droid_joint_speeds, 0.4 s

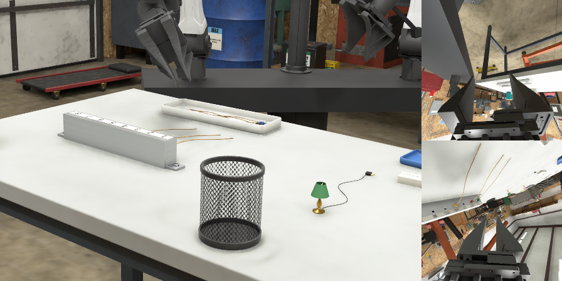R joints -18 19 108 -10 64 20, 577 -378 110, 90 16 -41, 7 87 49, 22. L joints 37 -8 118 43 61 -32, 270 68 109, 4 -62 -78, 97 21 -13, 75. Camera 1857 -494 389, -95 13 -30, 13 99 3

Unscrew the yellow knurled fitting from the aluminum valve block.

[-0.13, 0.23, 0.02, -0.43, 0.33, 0.75, 0.71, 0.00, 0.00, 0.00, 0.00, 0.00, 0.00, 0.00]
